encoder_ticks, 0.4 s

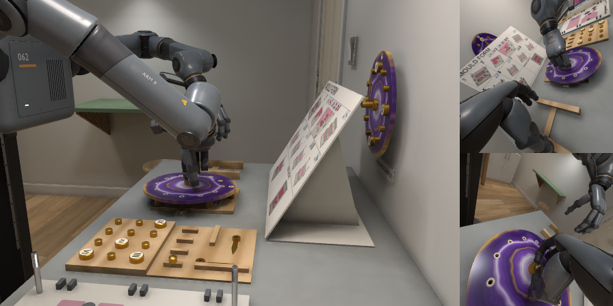R joints 101 51 -128 85 -11 50 72, 531 -72 28, 1 -1 -100, -33 94 -1, 9, tips 16 27 108, 25 62 109, 6 44 71, -13 40 63. L joints 67 87 -70 115 -89 43 -173, 507 156 101, -1 0 -100, -80 60 0, 82, tips 17 3 124, 28 -96 124, 6 -96 125, -17 -96 121. Torso joints 626. Base. Camera 765 -876 313, -17 95 -25, 98 18 0
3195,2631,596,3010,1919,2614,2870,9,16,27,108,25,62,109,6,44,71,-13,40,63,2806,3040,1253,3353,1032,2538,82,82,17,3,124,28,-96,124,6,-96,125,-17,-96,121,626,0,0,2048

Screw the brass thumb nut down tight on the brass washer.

3239,2713,550,3171,1942,2339,3095,0,19,42,102,24,47,101,6,44,67,-13,41,59,2806,3040,1253,3352,1032,2538,81,82,17,2,124,28,-96,124,6,-96,125,-17,-96,121,626,0,0,2048
